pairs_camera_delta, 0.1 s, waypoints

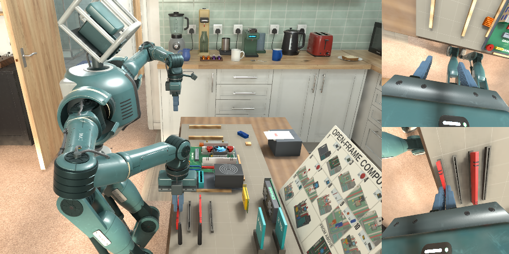R -39 247 964, 0 91 42, 100 1 -1, 5. L -68 -99 1443, 1 91 42, -2 42 -91, 62. Base. Camera 683, 0 -91 -42

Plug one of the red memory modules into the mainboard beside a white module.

R: position x=+0 y=-11 z=-4 rotation rx=-0.2 ry=+0.8 rz=+0.3 grip=-4 | L: rotation rx=+0.1 ry=+0.1 rz=+0.1 | base forward=+0 left=+0 turn_left=+0.0
